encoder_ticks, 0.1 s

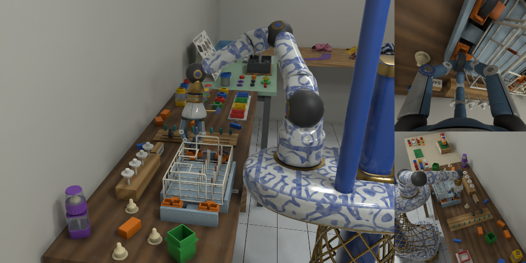R joints -103 -57 -105 117 -54 59 -64, 437 -106 93, 0 19 -98, 3 98 19, 17, tips 0 -17 147, 13 8 146, -15 9 146. Torso joints 582. Base. Camera 122 1087 686, 22 -89 -41, -97 -24 -1
871,1394,857,3374,1436,2723,1323,17,0,-17,147,13,8,146,-15,9,146,582,0,0,2048

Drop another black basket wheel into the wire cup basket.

877,1375,851,3372,1439,2712,1320,2,0,-11,145,11,4,145,-12,4,144,582,0,0,2048
